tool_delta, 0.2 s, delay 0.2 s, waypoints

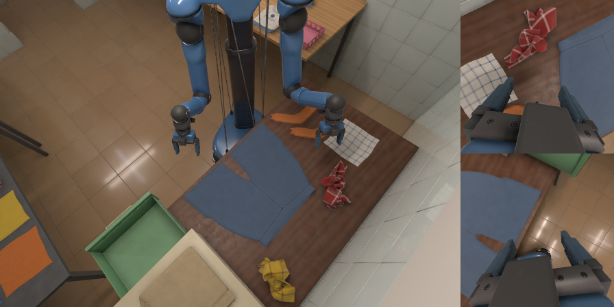R -295 1027 498, -5 93 -37, -99 0 13, 94. L 386 1046 526, 5 93 -37, -99 0 -13, 94. Base. Camera 1232, -8 90 42, 100 8 0

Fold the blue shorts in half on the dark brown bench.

R473412510507498480462 L528524517505494485462 B500500500
